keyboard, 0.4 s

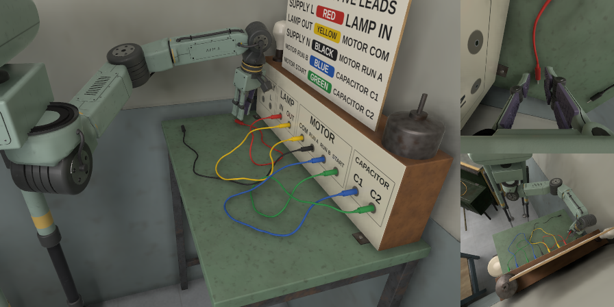R 46 453 1016, -14 98 15, -74 0 -67, 27. Base. Camera 504, 1 52 86, 100 -1 0

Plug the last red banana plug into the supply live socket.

> a1 f23 q1
